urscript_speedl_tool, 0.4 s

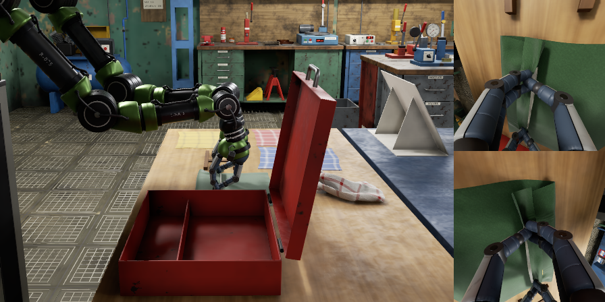R -24 509 1464, -38 93 1, -93 -38 2, 0, tips 0 -4 145, 12 3 146, -12 4 147. L -21 508 1626, -38 93 0, 93 38 -2, 0, tips 0 -1 142, 12 -4 146, -12 -2 145. Base. Camera 545, 0 27 96, 100 0 0

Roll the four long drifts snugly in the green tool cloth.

speedl(in_tool([0.000, -0.030, 0.004, 0.00, 0.00, 0.00]), a=5) # right
rq_move(255) # right
set_thumb([0.000, 0.000, 0.000]) # right
set_index([0.000, 0.000, 0.000]) # right
set_middle([0.000, 0.000, 0.000]) # right
speedl(in_tool([0.001, 0.031, 0.004, 0.00, 0.00, 0.00]), a=5) # left
rq_move(255) # left
set_thumb([0.000, 0.000, 0.000]) # left
set_index([0.000, 0.000, 0.000]) # left
set_middle([0.000, 0.000, 0.000]) # left
set_base([0.000, 0.000, 0.000])
